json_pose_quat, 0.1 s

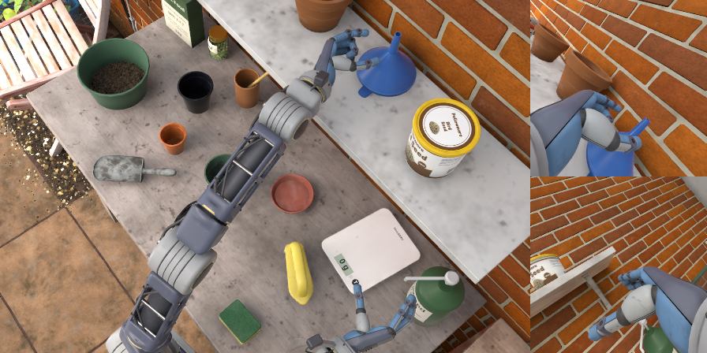R 579 -195 421, 88 47 10, 44 -87 23, 81, tips 13 -10 103, 18 89 104, 3 90 105, -11 90 102. L 861 115 625, 83 -55 4, -55 -83 0, 35, tips 13 -6 105, 13 -72 106, 5 -36 62, -8 -34 55. Camera 183 -234 1528, 34 30 -89, 68 -73 2
{"right": {"position": [0.579, -0.195, 0.421], "rotation": [0.096, -0.628, -0.241, -0.734], "gripper": 0.081, "thumb": [0.013, -0.010, 0.103], "index": [0.018, 0.089, 0.104], "middle": [0.003, 0.090, 0.105], "ring": [-0.011, 0.090, 0.102]}, "left": {"position": [0.861, 0.115, 0.625], "rotation": [0.206, 0.664, -0.201, 0.691], "gripper": 0.035, "thumb": [0.013, -0.006, 0.105], "index": [0.013, -0.072, 0.106], "middle": [0.005, -0.036, 0.062], "ring": [-0.008, -0.034, 0.055]}}

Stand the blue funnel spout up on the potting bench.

{"right": {"position": [0.579, -0.195, 0.422], "rotation": [0.095, -0.627, -0.241, -0.735]}, "left": {"position": [0.866, 0.111, 0.625], "gripper": 0.032, "thumb": [0.013, -0.009, 0.105], "index": [0.013, -0.068, 0.106]}}
